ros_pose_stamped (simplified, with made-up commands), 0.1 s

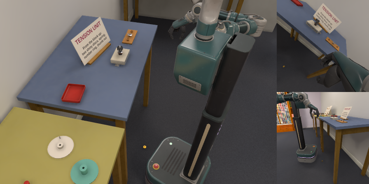R 329 -402 950, 0 1 -100, 91 42 1, 36, tips 15 21 125, 23 72 126, 6 72 126, -10 40 66, -22 39 60. Base. Camera -176 835 1798, 37 -59 -72, -84 -55 1
pose: {position: {x: 0.3292, y: -0.4023, z: 0.9500}, orientation: {x: -0.537, y: -0.844, z: -0.005, w: 0.002}}
gripper: {position: 0.0361}
thumb: {thumb_x: 0.0151, thumb_y: 0.0211, thumb_z: 0.1246}
index: {index_x: 0.0235, index_y: 0.0720, index_z: 0.1256}
middle: {middle_x: 0.0064, middle_y: 0.0725, middle_z: 0.1256}
ring: {ring_x: -0.0101, ring_y: 0.0401, ring_z: 0.0662}
little: {little_x: -0.0216, little_y: 0.0391, little_z: 0.0598}
base: {forward: 0.0000, left: 0.0000, turn_left: 0.000}

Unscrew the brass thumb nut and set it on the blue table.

pose: {position: {x: 0.3291, y: -0.4024, z: 0.9476}, orientation: {x: -0.537, y: -0.844, z: -0.005, w: 0.001}}
gripper: {position: 0.0362}
thumb: {thumb_x: 0.0152, thumb_y: 0.0218, thumb_z: 0.1246}
index: {index_x: 0.0235, index_y: 0.0721, index_z: 0.1256}
middle: {middle_x: 0.0064, middle_y: 0.0720, middle_z: 0.1256}
ring: {ring_x: -0.0102, ring_y: 0.0401, ring_z: 0.0663}
little: {little_x: -0.0214, little_y: 0.0391, little_z: 0.0599}
base: {forward: -0.0001, left: 0.0001, turn_left: 0.000}
